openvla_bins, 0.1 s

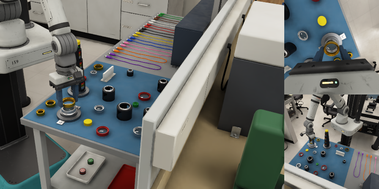R -271 23 1204, -6 85 52, -74 31 -60, 51. Base. Camera 732, 6 -85 -52

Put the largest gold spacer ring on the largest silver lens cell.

128 131 130 128 128 128 93 128 128 128
